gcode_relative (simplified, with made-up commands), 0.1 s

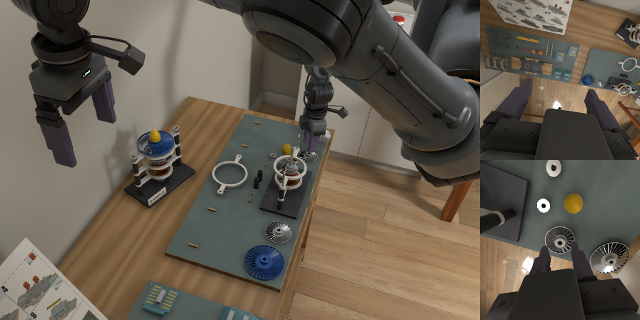R 300 -377 74, 0 0 -100, 50 -87 0, 38. L 541 374 625, 0 0 -100, 0 -100 0, 94. Base. Camera 180 779 1042, 22 -70 -68, -95 -32 3

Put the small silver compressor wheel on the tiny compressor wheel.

T1 G91 G1 X-0.2 Y0.5 Z-10.4
